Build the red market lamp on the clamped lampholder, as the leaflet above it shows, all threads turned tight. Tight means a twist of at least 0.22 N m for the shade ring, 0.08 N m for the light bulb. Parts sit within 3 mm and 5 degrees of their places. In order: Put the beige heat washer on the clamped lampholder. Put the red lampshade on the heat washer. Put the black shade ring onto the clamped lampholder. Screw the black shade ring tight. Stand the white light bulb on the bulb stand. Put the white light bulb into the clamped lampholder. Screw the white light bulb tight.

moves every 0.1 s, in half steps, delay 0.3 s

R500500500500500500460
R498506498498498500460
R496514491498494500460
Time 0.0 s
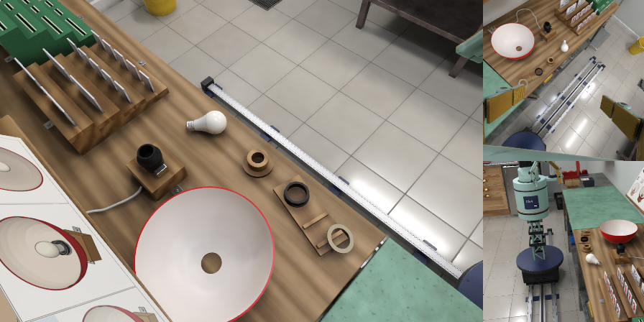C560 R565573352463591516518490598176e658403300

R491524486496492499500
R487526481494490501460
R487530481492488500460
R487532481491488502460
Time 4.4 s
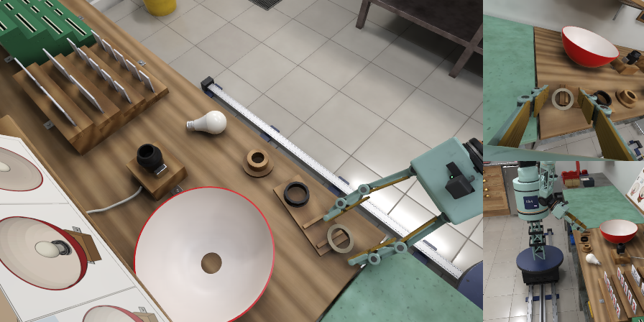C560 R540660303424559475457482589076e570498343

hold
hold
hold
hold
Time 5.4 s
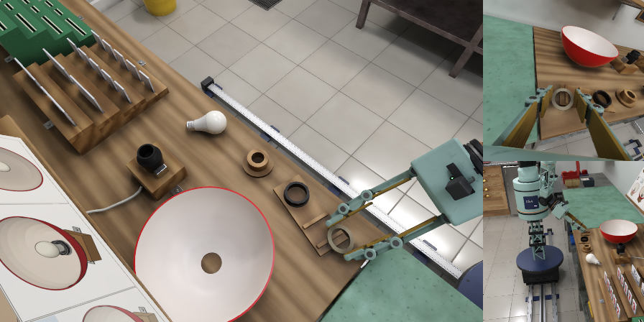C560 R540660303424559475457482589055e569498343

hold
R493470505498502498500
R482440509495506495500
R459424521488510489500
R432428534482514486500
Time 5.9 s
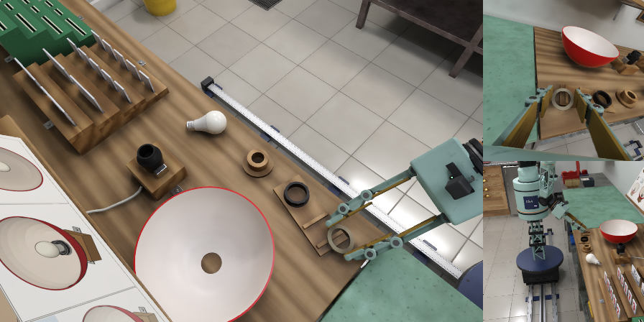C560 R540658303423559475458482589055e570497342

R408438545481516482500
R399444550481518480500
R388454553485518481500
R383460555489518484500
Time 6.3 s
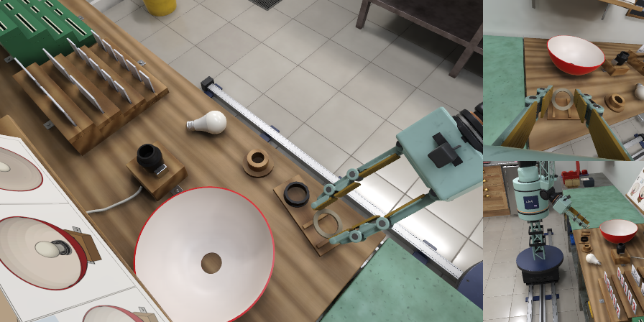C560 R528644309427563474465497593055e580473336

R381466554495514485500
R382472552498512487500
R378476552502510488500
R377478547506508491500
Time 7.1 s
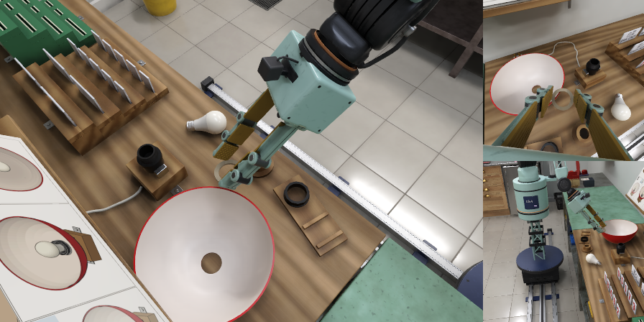C560 R479631331439576479479510597055e582463326

R390500533510500500500
R396506531510500502500
R414514524510500502500
R434522514507500503500
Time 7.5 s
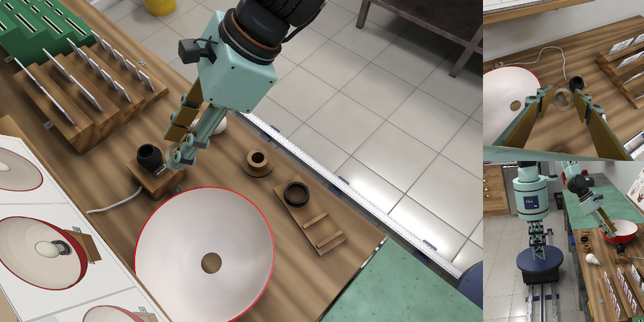C560 R456630339443580483479505598055e575472324

R462522505
R484516499
hold
R503504496
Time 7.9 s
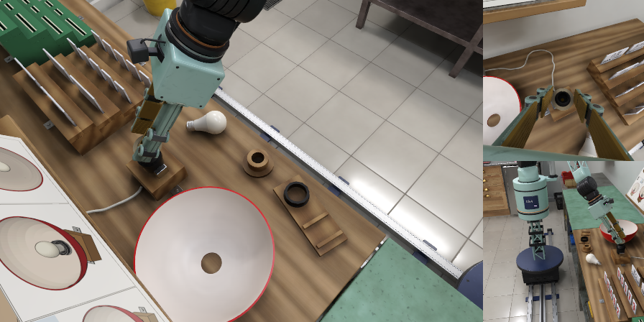C560 R442633344443581487479501598055e569482324

hold
hold
hold
R502504498
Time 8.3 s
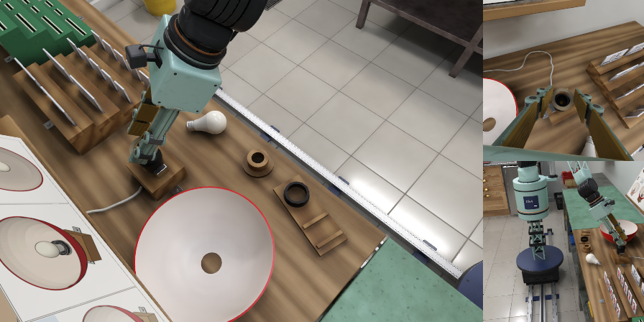C560 R442633343442581487479500598055e569482324

hold
hold
hold
hold
R500504500
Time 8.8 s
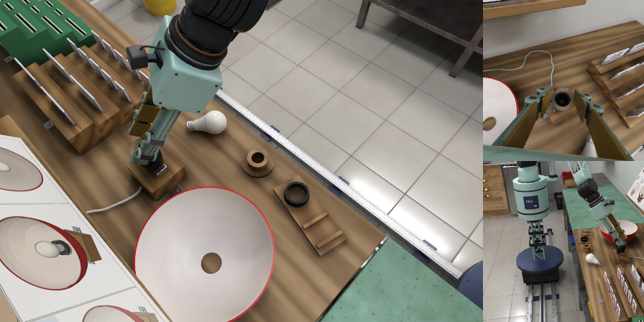C560 R442634343442581487479500598055e569482324

R500510500
R500512500
R500510500
R500508500502500500500
R500510500
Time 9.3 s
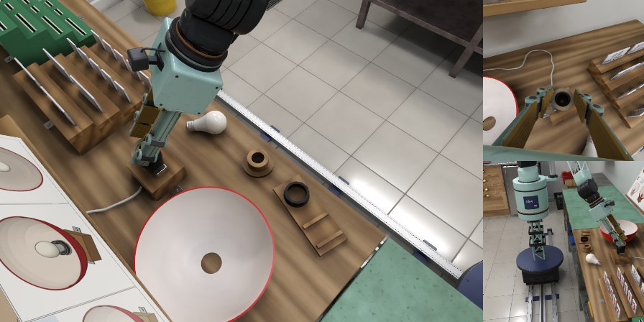C560 R442635343442581487479500598055e568483324

R500512500
R500512500
R500512500
R500510500
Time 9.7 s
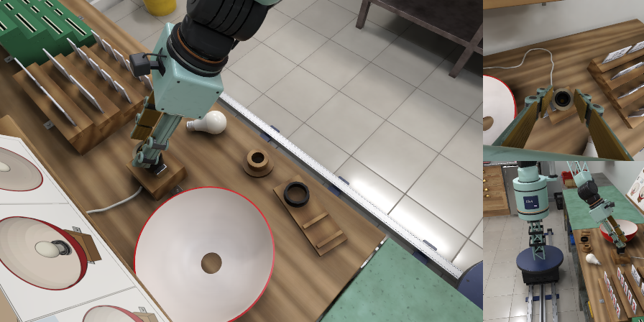C560 R442637343442581488479499598055e568484324

R500510500
R500510500
hold
hold
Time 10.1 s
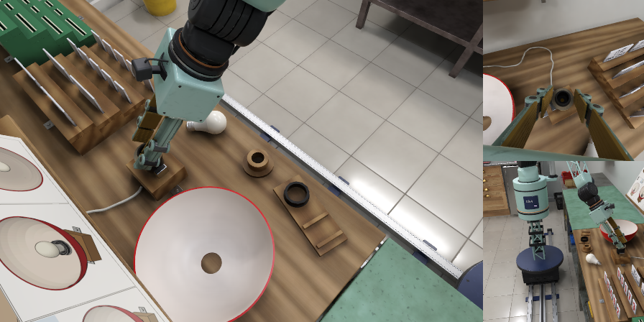C560 R442639343442581488479500598055e567486324

hold
hold
hold
hold
R500498500
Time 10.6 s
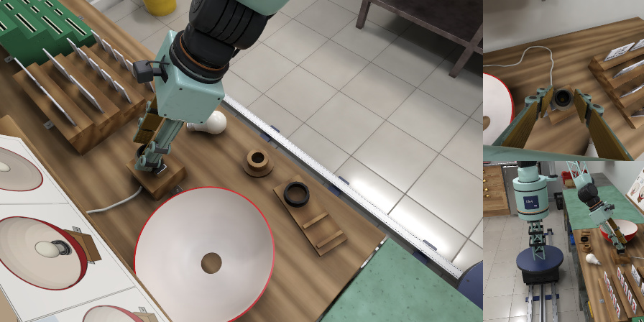C560 R442640343442581488479499598055e567487324

hold
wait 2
R500500502500500500515
hold
R500500500
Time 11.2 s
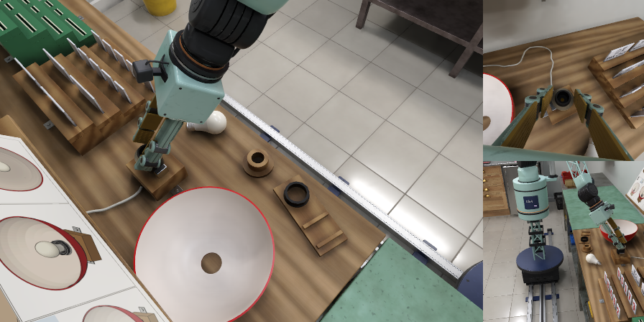C560 R442640343442581488479499598055e567486324

hold
hold
hold
R518476500498502500500
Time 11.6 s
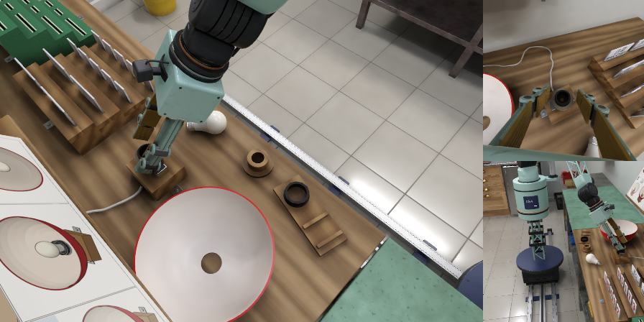C560 R442640343442581488479499598070e567486324

R544454496494504499500
R578446485486512499500
R602466469478520498500
R617490456472524497500
R620504450470524496500
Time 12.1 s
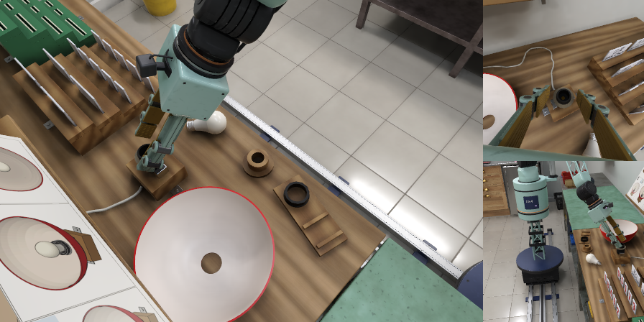C560 R448634343442580487481502598070e572477324

R613518445470520496500
R599526442474516495500
R572528447481512494500
R545528456485508495500
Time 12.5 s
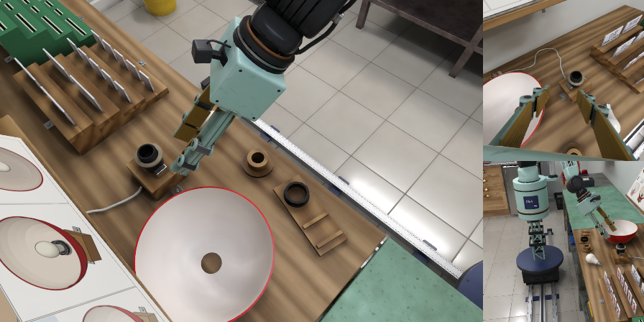C560 R471632335439578484499519598070e580465324

R521522474
R508510489
hold
hold
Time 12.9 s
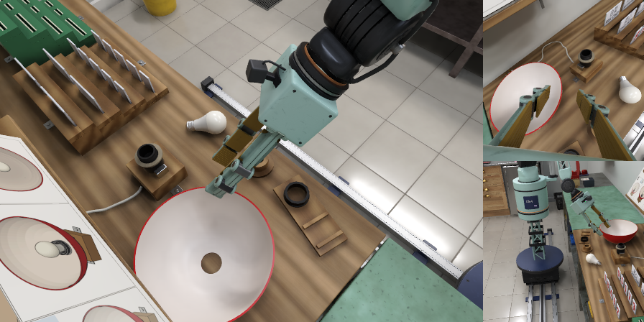C560 R483636326438576481507530595070e580464323

R489518496498498498470
R475532491
R468540488
R474534489
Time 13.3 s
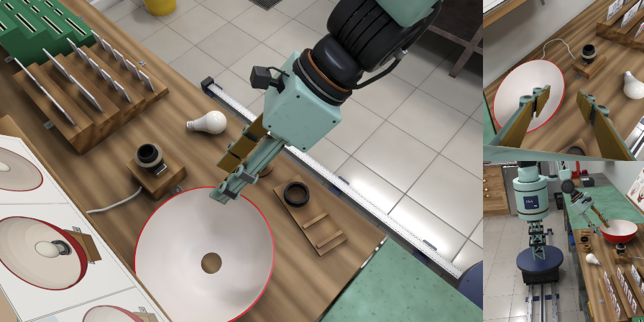C560 R484637324439576479507532595070e579466324

R477526491
R483524493
R491514496
hold
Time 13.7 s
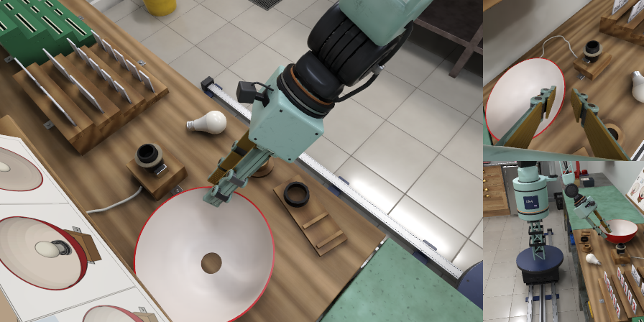C560 R478644322440577478507532594040e574473323

hold
hold
R500500500500500500460
hold
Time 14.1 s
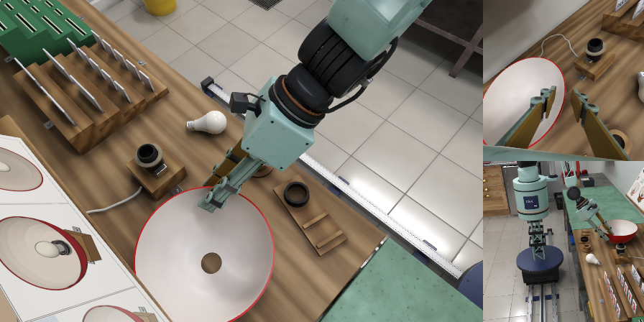C560 R477647322440577478507532594040e573475322

hold
hold
hold
hold
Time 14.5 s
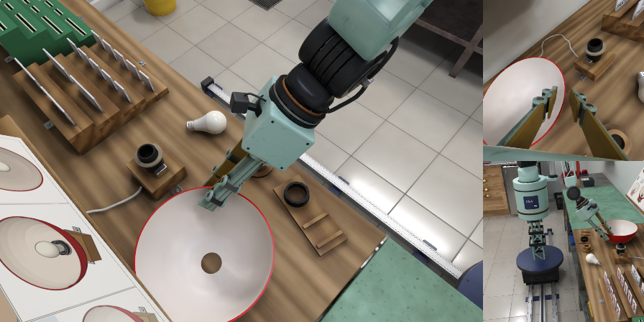C560 R477647321440577478507532594020e573475322

hold
hold
hold
hold
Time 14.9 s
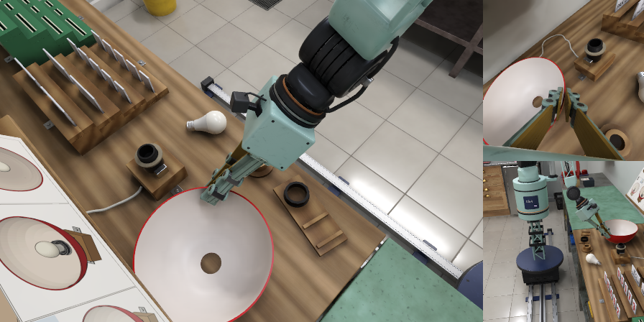C560 R477647321440577478507533594006e573475323

R495474505
R491446513500504498500
R481422535496508497500
R472422560494512497500
R467430583494514499500
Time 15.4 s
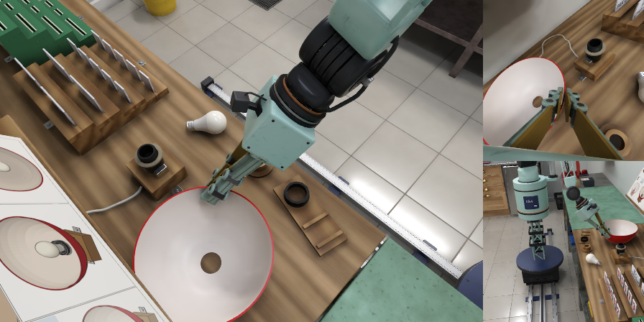C560 R476644322439576479507532594006e575471322

R467436595495514503500
R468442604499512504500
R467448606499510504500
R465452607501512504500
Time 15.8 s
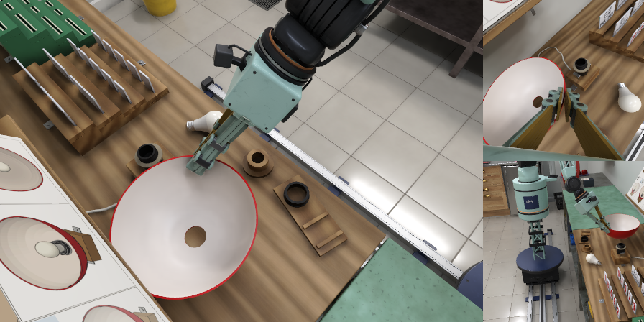C560 R471629335440578482516534593006e581464326

R459456604501514506500
R450464590501514506500
R443474572499514504500
R448496545499514504500
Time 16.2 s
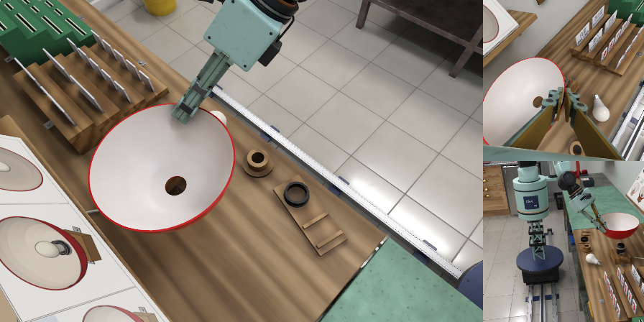C560 R464619357438577486522535591006e585465335

R459512523499512504500
R475514505499508506500
hold
hold
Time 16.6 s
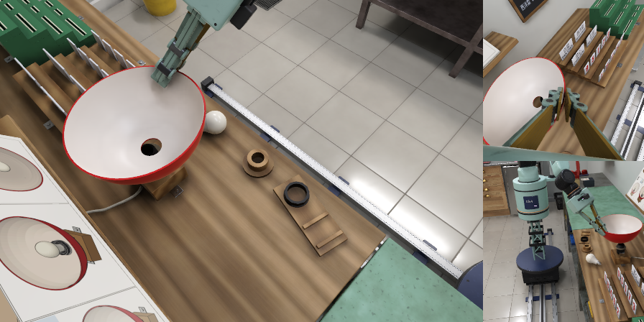C560 R454616370436576490529536589006e582470338

hold
hold
hold
R500502500
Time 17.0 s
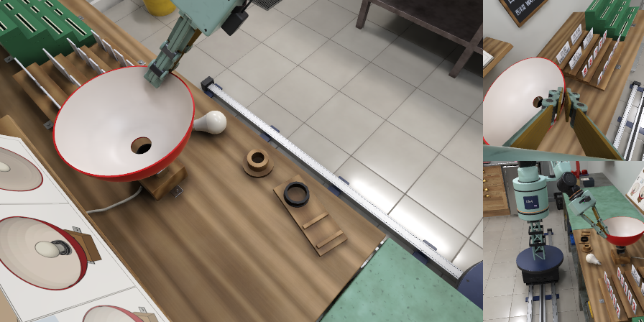C560 R452617370434575492531536588006e582471337

R502508500500500500500
R502510500
R502512500502500500500
R502510502502500498500
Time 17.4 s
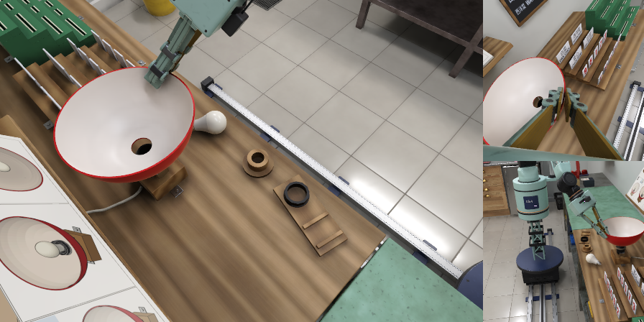C560 R452618370435575492531536588006e582472337

R502512502
R500510502
R500512500500500500500
R500510498
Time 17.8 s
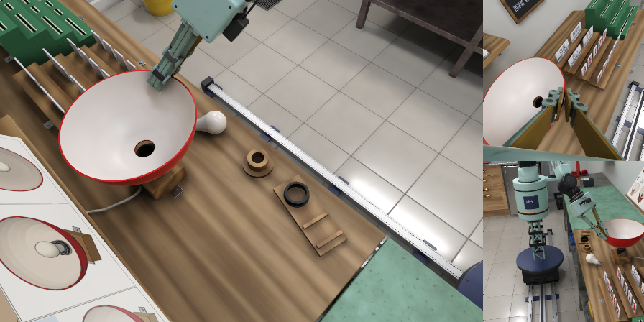C560 R452620371435576493531534589006e581473337

R500510498
R500510498
R498510498
R498510498
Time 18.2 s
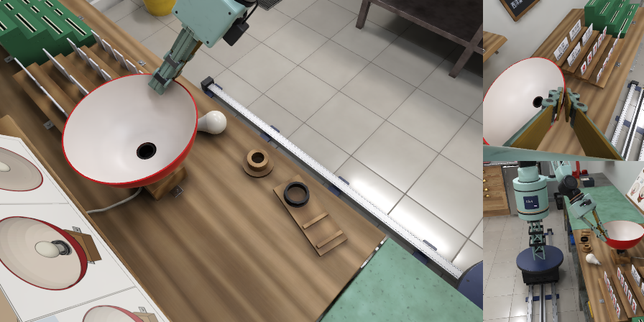C560 R452623371435576493531534589006e580474337

R498510498
R500510500
hold
hold
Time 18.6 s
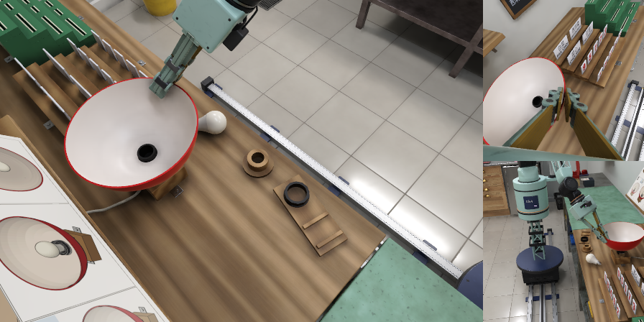C560 R452625370436576493531534589006e579476338

hold
hold
R500502498502500498524
hold
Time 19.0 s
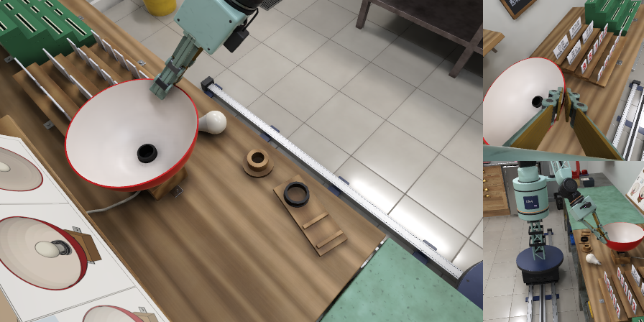C560 R452625370435576493531535589006e579476338

hold
hold
hold
hold
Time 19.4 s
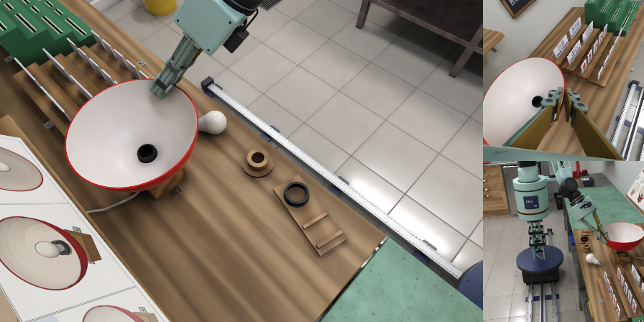C560 R452626370435576493531534589019e579476338

hold
hold
R516476501500498500538
R535450501502496498500
R558430495511486496500
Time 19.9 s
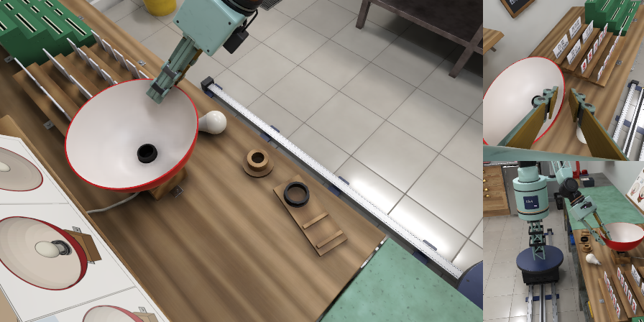C560 R452626370436576494531534589030e579476338

R571438483520472492500
R573462471529460487500
R572484463532454484500
R566508456532452482500
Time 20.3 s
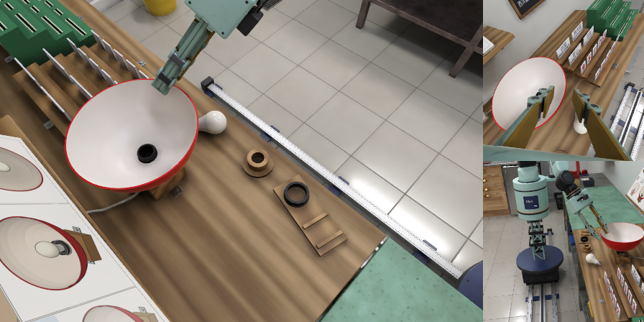C560 R462614369437578493523526594063e587463336

R566524454530452479500
R569534448529452477500
R570544444527450475500
R575552441526450472500
